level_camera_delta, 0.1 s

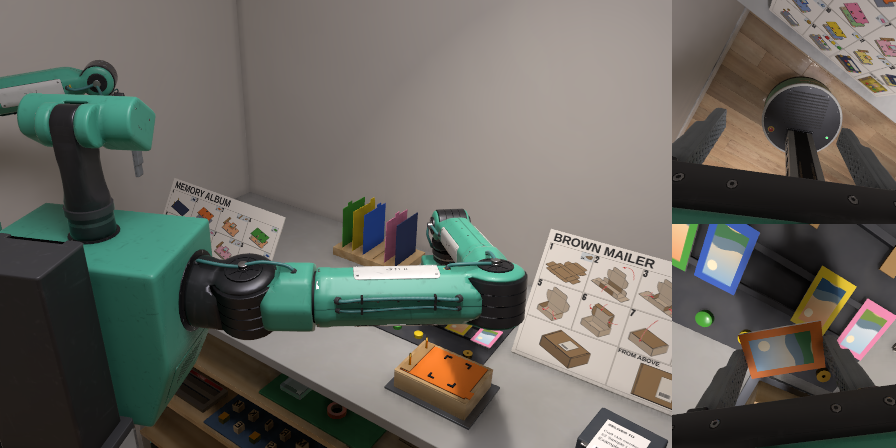R 252 799 1189, 1 100 1, 100 -1 2, 75. L -514 499 1300, 0 100 0, 98 0 -22, 110. Base. Camera 893, 0 44 90, 100 0 0

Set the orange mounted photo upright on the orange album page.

R497483459499538500492 L500499500 B500500500
